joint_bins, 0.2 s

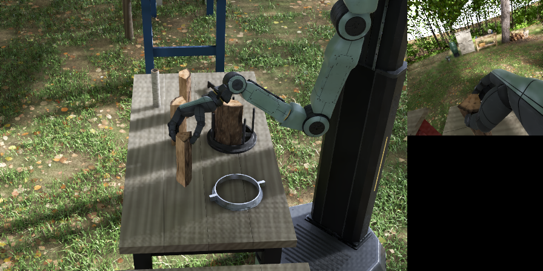R joints 45 5 121 23 -71 42, 568 -291 264, 69 33 -64, 43 -90 -1, 46, tips 19 23 149, 27 88 150, 5 88 150, -16 80 145. Torso joints 640. Base. Camera 1647 841 1412, -58 -56 -59, -69 72 0

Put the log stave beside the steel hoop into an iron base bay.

128 128 129 128 127 129 70 128 128 128 128 128 128 128 128 128 128 128 128 143 128 128 128
